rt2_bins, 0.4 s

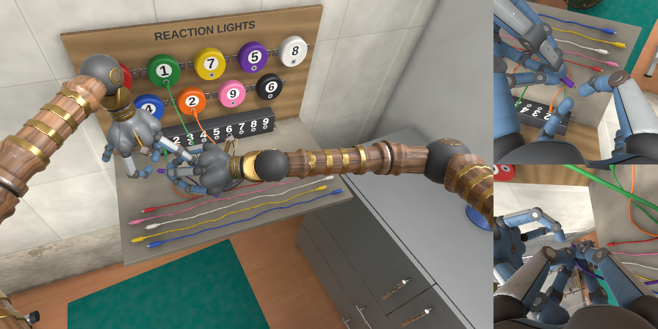R 713 178 172, 48 80 -35, -73 15 -66, 2, tips 0 -11 179, 10 0 179, 0 10 179, -11 1 180. L 743 226 177, -10 -16 -98, -84 54 0, 19, tips 0 19 163, 144 0 159, 0 -19 162, -145 0 158. Base. Camera 169 184 821, 60 -24 -77, -33 -94 4

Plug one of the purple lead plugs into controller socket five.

0 127 122 126 126 131 120 255 128 128 128 128 128 128 128 128 128 128 128 128 132 167 167 134 126 141 231 128 128 128 128 128 128 128 128 128 128 128 128 128 128 128
